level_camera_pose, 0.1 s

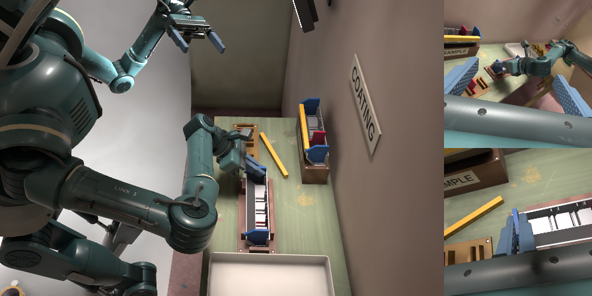R 87 822 700, 72 69 -3, -4 0 -100, 5. L -58 613 956, 48 16 -86, -78 -36 -51, 110. Base. Camera 891, -1 72 69, 100 1 0
R522706425572569497496500400005 L485653489548516414422464449110 B500500500

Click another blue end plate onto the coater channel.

R522708425572569497496500400000
